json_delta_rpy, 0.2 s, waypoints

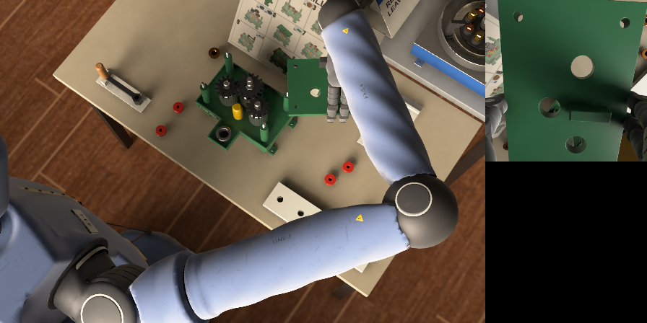R 784 -274 1055, 0 0 -100, -81 -59 0, 145, tips 0 -85 178, 15 83 179, -15 83 179. Base. Camera 196 -504 2509, 19 20 -96, 59 -81 -5

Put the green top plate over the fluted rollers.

{"arm": {"position": {"x": -20.2, "y": 39.0, "z": -2.7}, "rotation": {"roll": 0.4, "pitch": 0.4, "yaw": -9.0}, "grip": 0.85, "thumb": {"thumb_x": 0.0, "thumb_y": 25.2, "thumb_z": 5.0}, "index": {"index_x": 0.0, "index_y": -19.5, "index_z": 4.0}, "middle": {"middle_x": 0.0, "middle_y": -21.3, "middle_z": 3.9}}}
